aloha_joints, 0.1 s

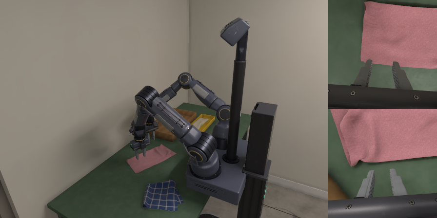R joints -1 61 17 78 -41 56 -117, 547 -81 88, -4 2 -100, 42 91 0, 29. L joints -7 50 3 97 -36 39 14, 494 116 89, 4 -2 -100, -41 -91 0, 38. Torso joints 584. Base. Camera -254 1048 922, 48 -78 -40, -86 -51 -4
[-0.128, 0.881, 0.048, 1.696, -0.623, 0.673, 0.242, 0.35, -0.026, 1.069, 0.296, 1.353, -0.715, 0.984, -2.039, 0.26, 0.584, 0.000, 0.000, 0.000]

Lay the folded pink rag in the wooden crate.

[-0.233, 0.859, 0.010, 1.817, -0.647, 0.580, 0.371, 0.43, -0.079, 1.130, 0.308, 1.257, -0.694, 1.041, -2.027, 0.40, 0.584, 0.000, 0.000, 0.000]
